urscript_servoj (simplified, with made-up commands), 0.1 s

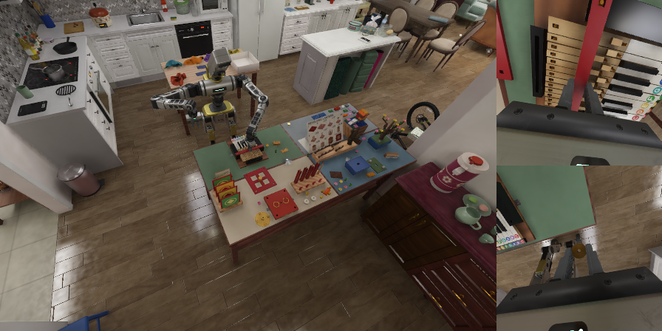R joints 105 69 -90 123 103 -99 55, 350 -270 281, 0 0 -100, 0 -100 0, 25. L joints 85 19 -105 65 92 -73 -39, 539 115 80, 0 1 -100, -100 -7 0, 20. Torso joints 453. Base. Camera 1614 -348 1407, -55 23 -80, 36 93 3
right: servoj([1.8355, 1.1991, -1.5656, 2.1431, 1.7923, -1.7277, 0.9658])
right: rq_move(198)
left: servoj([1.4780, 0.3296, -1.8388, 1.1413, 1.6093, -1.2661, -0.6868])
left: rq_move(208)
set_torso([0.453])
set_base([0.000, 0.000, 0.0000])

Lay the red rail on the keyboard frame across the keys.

right: rq_move(254)
left: servoj([1.4816, 0.3315, -1.8372, 1.1454, 1.6101, -1.2696, -0.6764])
left: rq_move(255)
set_base([0.000, 0.000, 0.0003])
